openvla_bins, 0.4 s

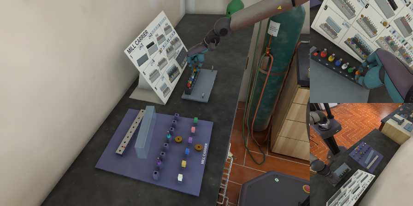R 194 -168 1033, 11 73 67, -92 -18 34, 2, tips 16 34 124, 16 57 125, 6 44 65, -10 43 58, -21 42 53. Base. Camera 673, -13 -72 -68

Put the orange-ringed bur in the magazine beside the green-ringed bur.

128 132 131 128 128 128 1 128 128 128 128 128 128 128 128 128 128 128 128 128 128 128 128 128 128
